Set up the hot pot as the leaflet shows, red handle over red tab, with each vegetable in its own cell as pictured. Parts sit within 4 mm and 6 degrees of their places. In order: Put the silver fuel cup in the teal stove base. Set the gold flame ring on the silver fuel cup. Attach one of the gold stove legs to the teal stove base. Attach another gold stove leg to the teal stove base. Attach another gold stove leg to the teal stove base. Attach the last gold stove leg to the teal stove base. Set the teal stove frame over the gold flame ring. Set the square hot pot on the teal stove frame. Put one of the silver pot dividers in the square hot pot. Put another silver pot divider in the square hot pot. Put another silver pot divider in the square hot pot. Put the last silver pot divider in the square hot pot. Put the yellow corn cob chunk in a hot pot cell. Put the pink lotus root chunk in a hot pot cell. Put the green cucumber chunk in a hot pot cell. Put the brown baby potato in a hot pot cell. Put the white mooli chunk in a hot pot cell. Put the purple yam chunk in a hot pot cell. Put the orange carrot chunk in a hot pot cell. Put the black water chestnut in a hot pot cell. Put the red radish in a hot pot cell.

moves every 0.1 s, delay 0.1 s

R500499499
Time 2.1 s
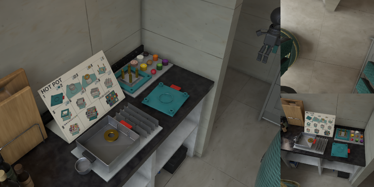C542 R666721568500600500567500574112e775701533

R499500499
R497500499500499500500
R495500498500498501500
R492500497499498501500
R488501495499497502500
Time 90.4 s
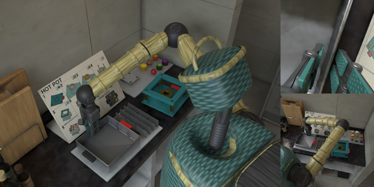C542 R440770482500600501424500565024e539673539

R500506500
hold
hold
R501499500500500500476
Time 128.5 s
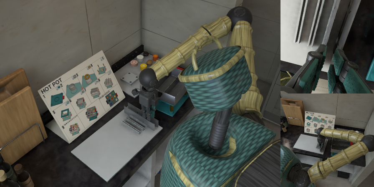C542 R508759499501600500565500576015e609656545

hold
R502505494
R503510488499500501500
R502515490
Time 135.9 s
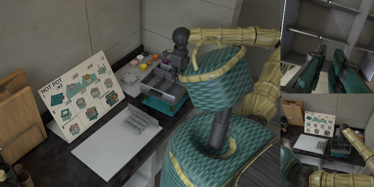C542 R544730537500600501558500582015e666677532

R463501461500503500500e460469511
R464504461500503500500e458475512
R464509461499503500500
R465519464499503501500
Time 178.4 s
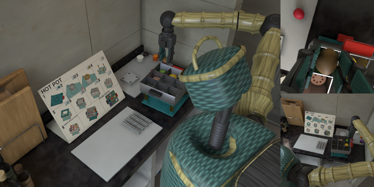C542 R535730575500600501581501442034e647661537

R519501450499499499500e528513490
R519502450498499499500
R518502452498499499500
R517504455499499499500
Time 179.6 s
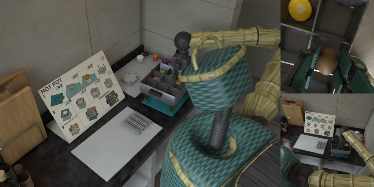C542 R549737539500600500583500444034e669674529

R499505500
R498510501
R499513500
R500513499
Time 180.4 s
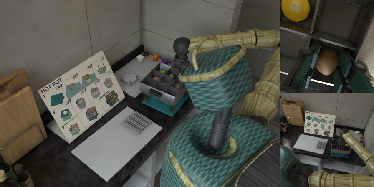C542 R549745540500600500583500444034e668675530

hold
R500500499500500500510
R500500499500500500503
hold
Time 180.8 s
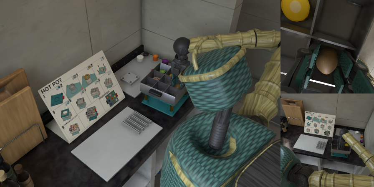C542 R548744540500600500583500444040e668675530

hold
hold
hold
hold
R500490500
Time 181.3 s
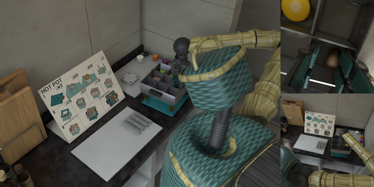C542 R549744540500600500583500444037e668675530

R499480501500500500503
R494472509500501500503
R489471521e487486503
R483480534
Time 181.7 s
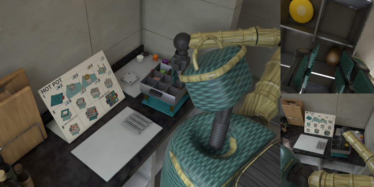C542 R548737541500600500582500443040e667672530

R479492543500501500503
R476497547
R476499547e468487512
R476500547501501500500e468491513
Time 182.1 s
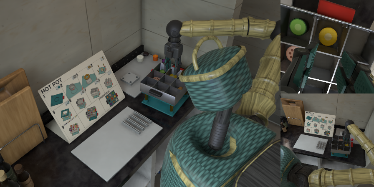C542 R539731559501600499582499443043e656664533

R477500548501501500504e467491512
R476500548501501501500e466491511
R476500547e465494511
R476500547e462496512
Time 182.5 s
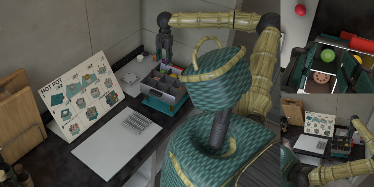C542 R529731580501600499581499441047e641660539

R476501548501501500504e461498512
R477502548e460500511
R477504548502501500500e460505511
R477506547502501501500
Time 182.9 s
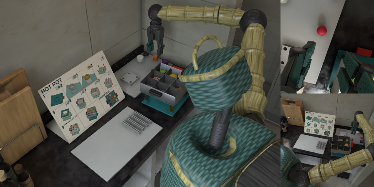C542 R519732601501600498581498441051e623659544

R477509547501501501505
R477513546501501500500e454514510
R477517545502501500503e453520510
R479524542502501500500e454524509
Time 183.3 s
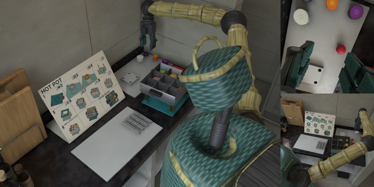C542 R509735622500600498580499439056e603663549

R481529539e455527507
R484535533502501500500e461530506
R488539524
R492537515
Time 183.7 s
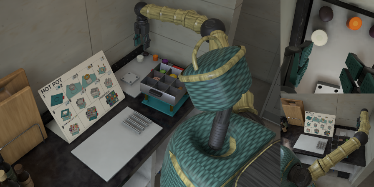C542 R501748639500600499579499438059e583676552

R496532509
R498523503
R499515501
R499507500
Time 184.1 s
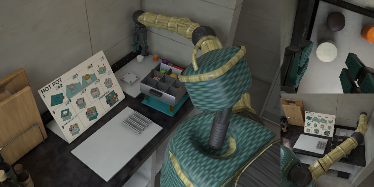C542 R499762644500600499579499438059e576684554

R501502500
R501499499
hold
R500500500
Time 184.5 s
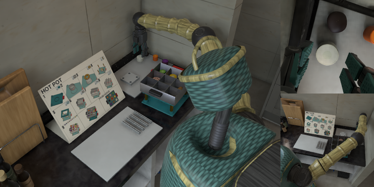C542 R499764644500600500579500438059e576685554

R500508500
R500516500
R500517500
R499513499e502509501
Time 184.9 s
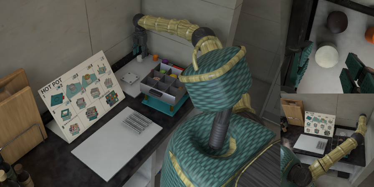C542 R499768644500600500579500438059e575686554

R499506498
hold
hold
R500499500500500500460
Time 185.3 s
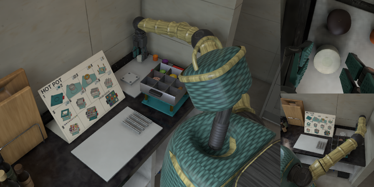C542 R499771644500600500579500438059e576689554

R500499500500500500460
R500500499500500500460
R500499499500500500460
R500499499500500500490
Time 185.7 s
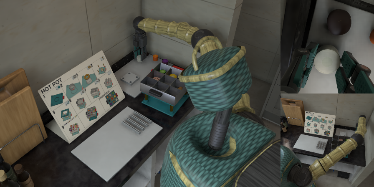C542 R499771644500600500579500438042e576689554

R499500500500500500490
R500499500500500500490
hold
hold
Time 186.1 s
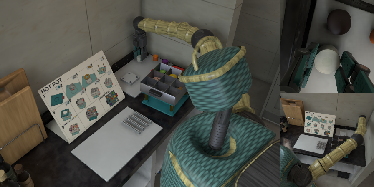C542 R499771644500600500579500438041e576689554

hold
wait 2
R499490499
R500478499
R502465496
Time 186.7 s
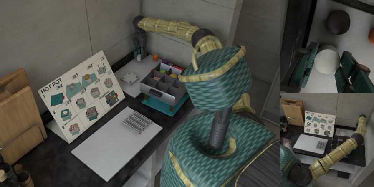C542 R499768644500600500579500438041e576688554

R504457493
R507452488e520473496
R511452482e528472496
R516457476e535470494
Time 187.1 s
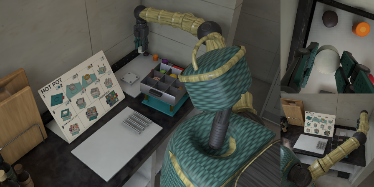C542 R501750640500600501579500438041e581678553

R518462470499499500500e539472493
R521470465e544476492
R526476462e548479491
R528481459499499500500e549483490
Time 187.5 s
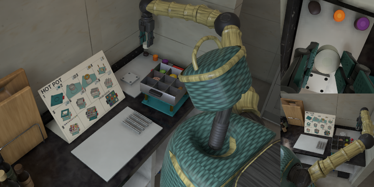C542 R510735627500600501579501439041e599665550

R528485457e548488489
R528490457498499499500e547493488
R529494457e546498489
R529497456499499499500e545500488
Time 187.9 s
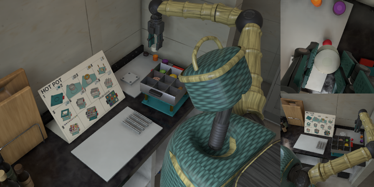C542 R522729608500600501580501440041e621659545

R529499455e545503487
R528500455498499500500e543507487
R528500456e542510487
R529500456499499499500e541513487
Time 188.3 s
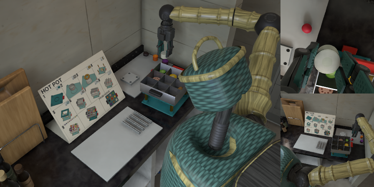C542 R535728589499600501581501441041e642660539

R529500456499498499500e539516487
R528501456e538518486
R528501456e537521486
R527503458499499499500e534524487
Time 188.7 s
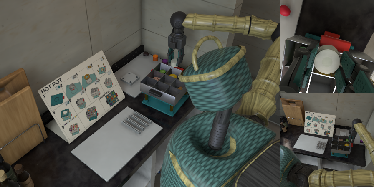C542 R547728570499600501582501443041e660667532

R526506460e530526488
R519512470
R512517481
R505518491
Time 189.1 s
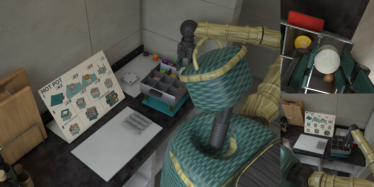C542 R557732555500600500582501443041e673678527

R501513497499499500500
R500506499
R500502499500500500500
hold
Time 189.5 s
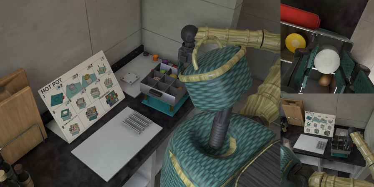C542 R558737554500600499583500444041e675682527

hold
R499504501
R499508501501500500500
R500509501
R500507500
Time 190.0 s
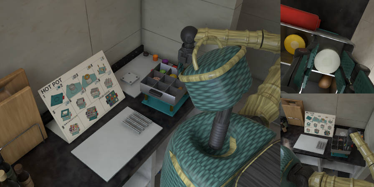C542 R558739554500600500583500444041e675682527

hold
hold
R500500499500500500510
R500500499500500500503
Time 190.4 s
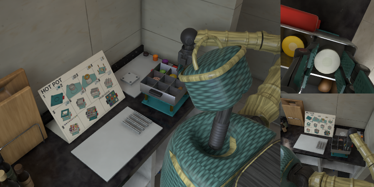C542 R558741554500600500583500444041e675683527

hold
hold
hold
hold
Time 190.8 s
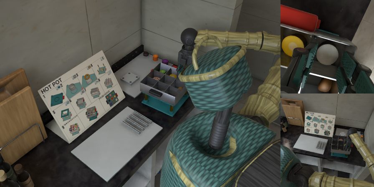C542 R558741554500600500583500444044e676683527

hold
R499491500
R498482502
R494479516501500499500
R489483532502501498503e481479508
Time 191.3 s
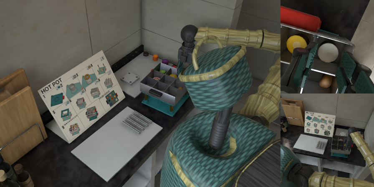C542 R558736556500600500583500444044e675681527

R484490542503501498500e474477511
R483497546504501498500e471477512
R484499548504502497500e470478512
R483499548504502498503e468481512
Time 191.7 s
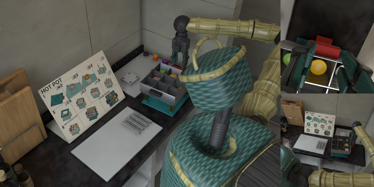C542 R551732575503600504582500442047e665671531

R483500548504501498500e467483512
R483501548505501498500e465485512
R482504547505501498500e464489513
R483508547504501498504e464493513
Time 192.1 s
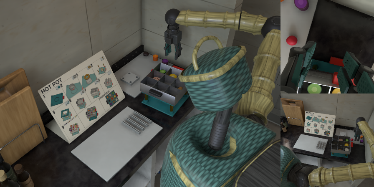C542 R544733596507599509580499441050e649663537

R487513547504502498500e465497513
R489519545504502498500e466502513
R491526541504501498500e470507512
R493532537504500498500e473511512
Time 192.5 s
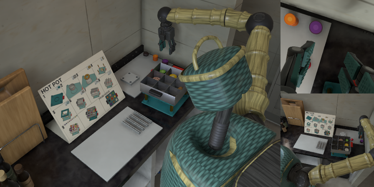C542 R539739616511599513579499439054e633662543

R497537530503500499500e479514511
R499539523503501500500e486516509
R501535515e491514507
R502529509501500500500e495512505
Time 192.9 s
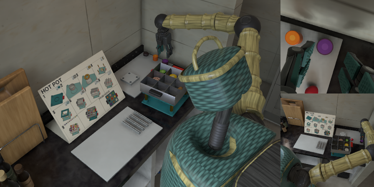C542 R537756629513598515578499438054e622668548

R503521505e498510504
R502514502
R501506500
hold
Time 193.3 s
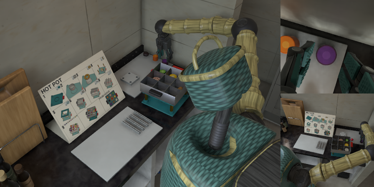C542 R538764631513598516578499438054e621672550

hold
hold
R500508501
R499516502
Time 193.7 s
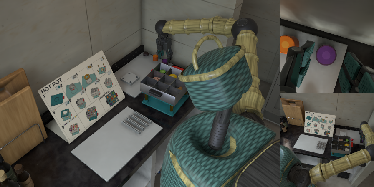C542 R538764631513598516578500438054e621672550

R499516502
R501512501
R501506500501500500500
hold
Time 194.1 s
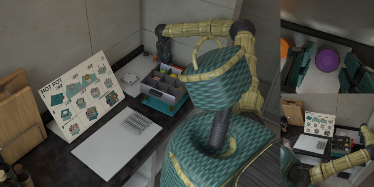C542 R539771632513598516578500438054e619674551

hold
R499498499500500500460
R500499500500500500460
R500499500500500500460
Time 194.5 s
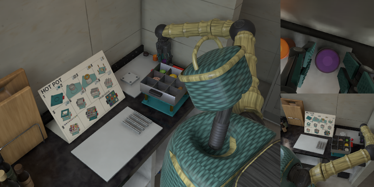C542 R539771632513598517578500438042e619674551

R500500499500500500490
R500500499500500500490
R500500499500500500490
R499500500500500500490
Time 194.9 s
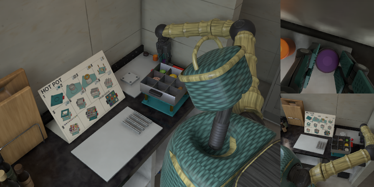C542 R539771632513598517578500438038e619674551

hold
hold
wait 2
R499490498e504500499
R497479495
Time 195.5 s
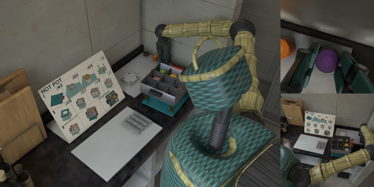C542 R539771632513598517578500438038e619674551

R496467491
R495459486
R495455481e510482492
R495455476e513483491
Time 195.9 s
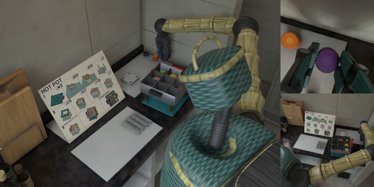C542 R537758629513598517579501438038e622668548

R496459470e514482490
R496463464499499499500e516484489
R498468459
R499473456500499500500
